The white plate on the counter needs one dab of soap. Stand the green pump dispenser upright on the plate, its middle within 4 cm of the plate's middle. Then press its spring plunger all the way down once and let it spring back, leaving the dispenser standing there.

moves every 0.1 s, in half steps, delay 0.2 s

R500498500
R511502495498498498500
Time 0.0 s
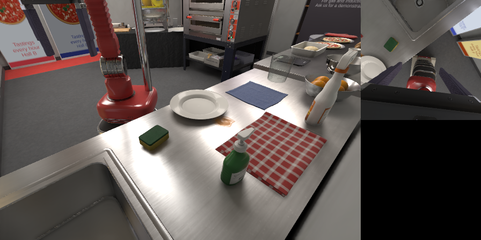C536 R420539384500600500401500511128

R528510488496494499500
R553520478491490498500
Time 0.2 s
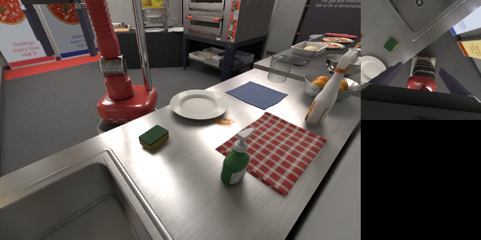C536 R420540383500600499401500511128

R573528469487486497500
R588532464483484496500
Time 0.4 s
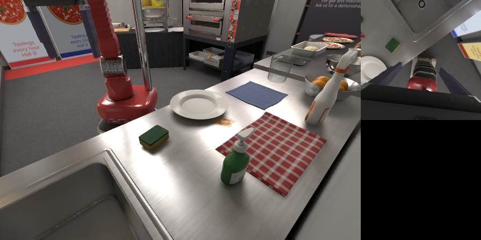C536 R425542381500600497400501507128

R594536461482484494500
R596536460480482494500
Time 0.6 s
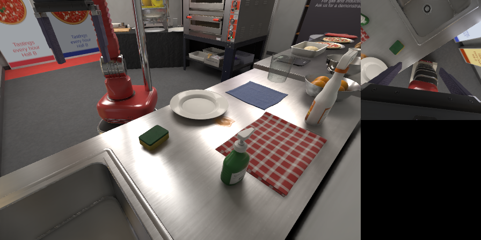C536 R432544378501600493400502503128

R596536460480482494500
R598534460480482494500
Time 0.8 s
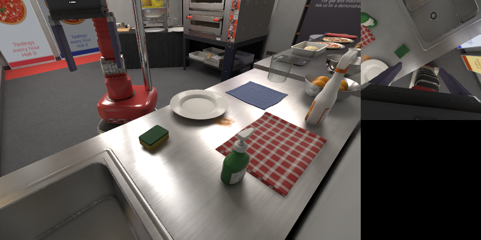C536 R441548374504599487400503497128

R598534460482482492500
R596534460480480492500
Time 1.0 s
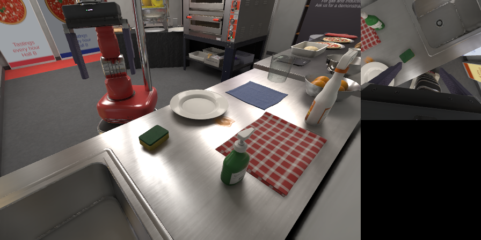C536 R451552370506598481401504490128

R596536460480480494500
R598534460480482494500
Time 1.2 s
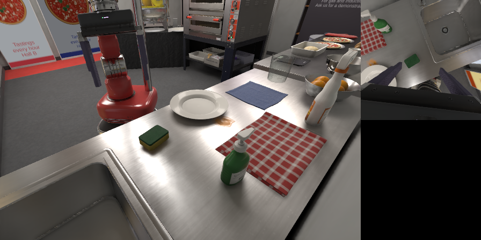C536 R464557365511596474402506481128

R597534458480482492500
R596534460480482492500
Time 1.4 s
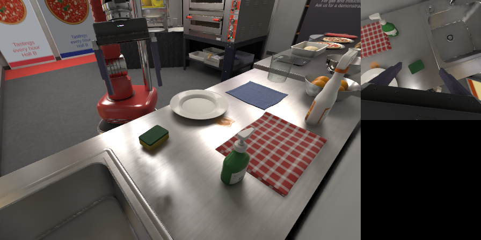C536 R472560361513594470403505476128

R596534460480480494500
R598534460480480494500
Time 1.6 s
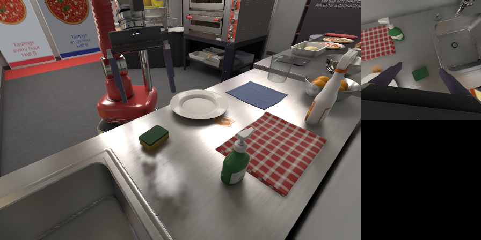C536 R484565356518591463406506468128

R598532460480482492500
R598534460480482492500
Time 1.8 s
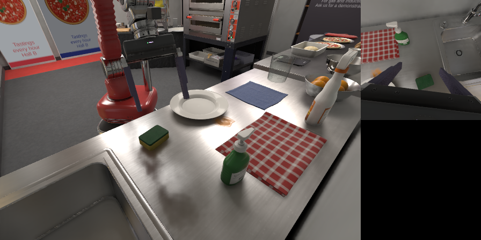C536 R494569352522588459408505460128

R598534460480482494500
R592532463482482494500
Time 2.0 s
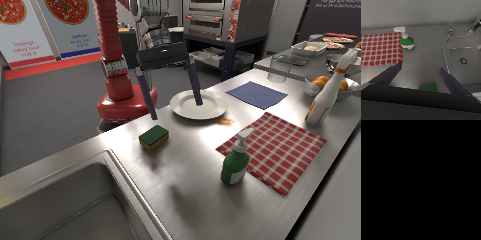C536 R504573348527585455411504454128

R587528466482484494500
R568522473487488495500
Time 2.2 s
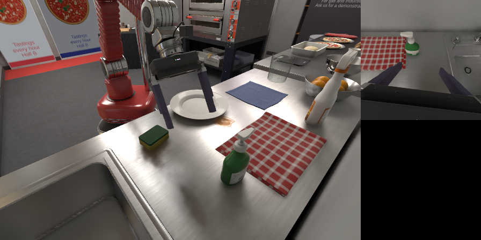C536 R514576344531582451414502449128

R549514481491490496500
R528506488493494497500
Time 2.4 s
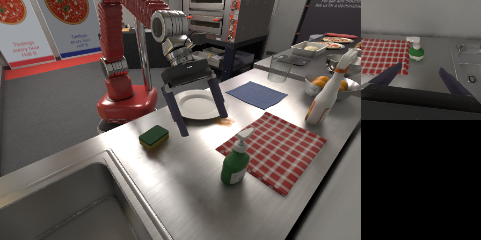C536 R522579341535579449417501445128

R515502493
R507498496498498498500
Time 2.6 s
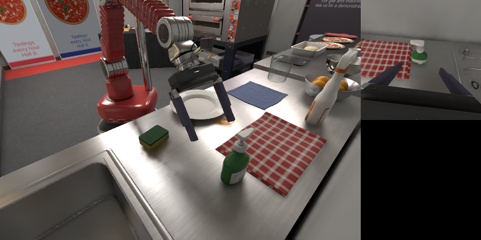C536 R525580340537577448418500443128

hold
hold
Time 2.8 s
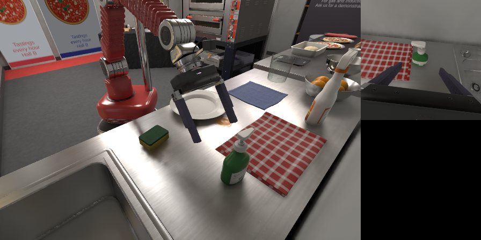C536 R526580339537577448418500442128

hold
hold
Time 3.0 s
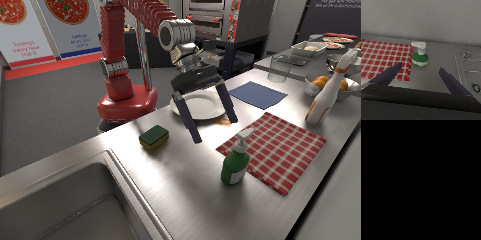C536 R526581339537577448419500442128

hold
R500496502
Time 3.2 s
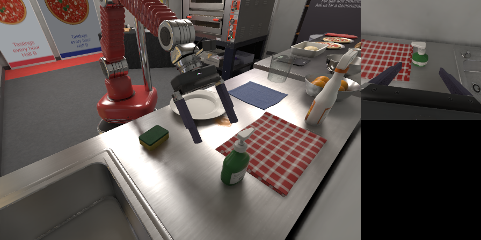C536 R526581339538577448419500442128

hold
R500496502
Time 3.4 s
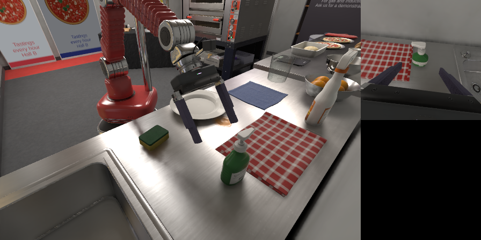C536 R526580339538577448419500442128

hold
hold
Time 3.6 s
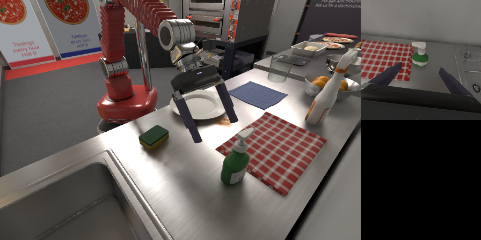C536 R526580339538577448419500442128

R507508492
R516522480
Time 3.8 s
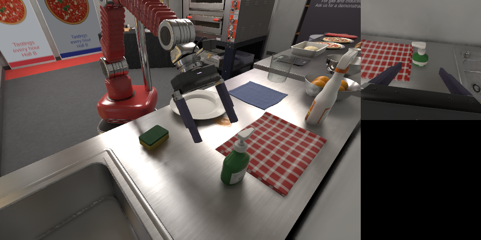C536 R526580339538577448419500442128

R528540467
R536550457
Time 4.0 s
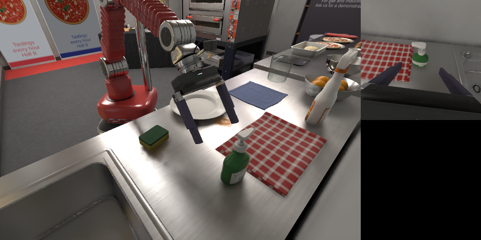C536 R527581338538577448419500442128

R541556452
R539556453
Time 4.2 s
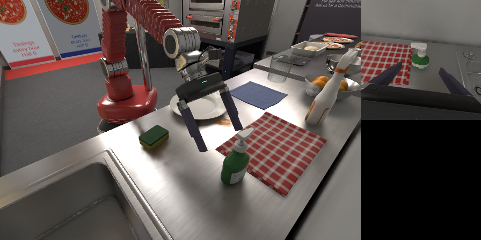C536 R531588333537577448419500442128

R532548460
R526540470
